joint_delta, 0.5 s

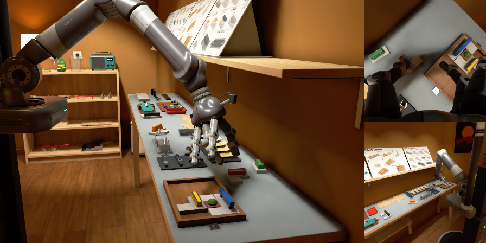R joints -15 46 -40 96 29 25 82, 727 -233 99, 38 -33 -86, -62 -79 2, 73, tips 0 -50 176, 30 125 157, 0 47 178, -30 124 157. Torso joints 723. Base. Camera 552 -1150 419, 5 97 -24, 100 -5 1

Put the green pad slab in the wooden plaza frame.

R737452839500545359205501t500499500i500500500m500500500r500500500 B500500500
